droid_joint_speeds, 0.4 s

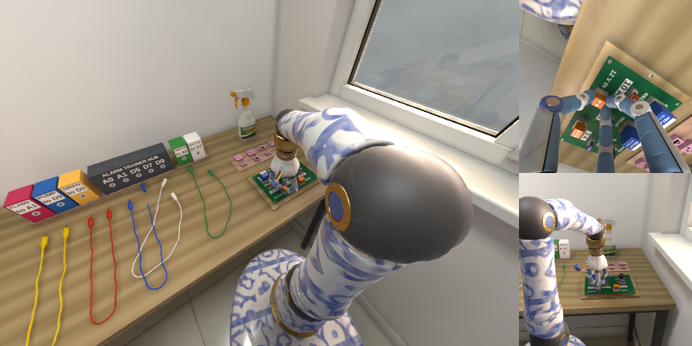R joints 13 -5 4 120 -2 65 -27, 370 -58 914, -1 -4 -100, 95 33 -2, 10, tips 0 -25 145, 6 4 146, -6 4 145. Torso joints 373. Camera 16 129 1397, 66 -19 -73, -27 -96 0

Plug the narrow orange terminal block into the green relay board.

[0.00, -0.04, -0.01, -0.03, 0.00, 0.07, -0.01, 0.87, 0.000, -0.021, 0.001, 0.022, 0.013, 0.002, -0.022, 0.013, 0.002, 0.002]
